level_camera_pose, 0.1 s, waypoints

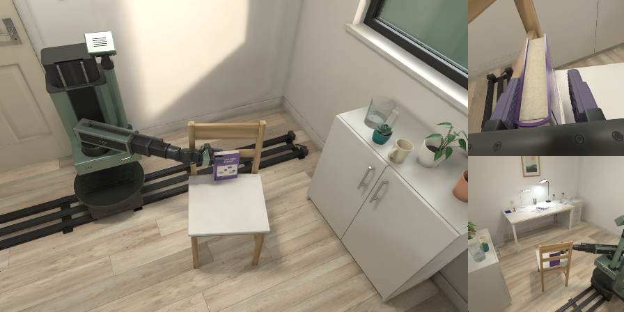R -2 1215 1136, 96 17 20, 20 6 -98, 50. Base. Camera 1870, 4 73 68, 100 -6 0
R500804534596517520520506402050 B500500500

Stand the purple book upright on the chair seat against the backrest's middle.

R498804534596517520520506402061
